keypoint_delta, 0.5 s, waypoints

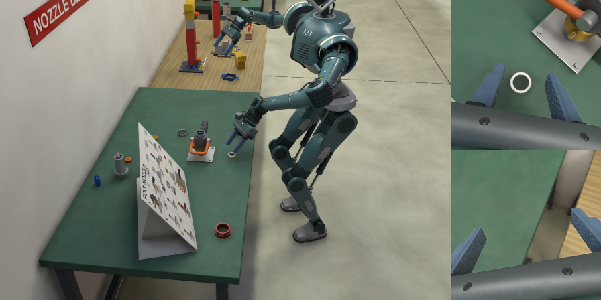R -33 883 2071, -61 74 -28, -43 -1 90, 110. L 18 1054 1458, -57 77 -28, -44 1 90, 52. Base. Camera 1114, -1 59 80, 100 1 0

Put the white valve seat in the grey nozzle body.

R500500500 L499532499500499500501499500 B500500500
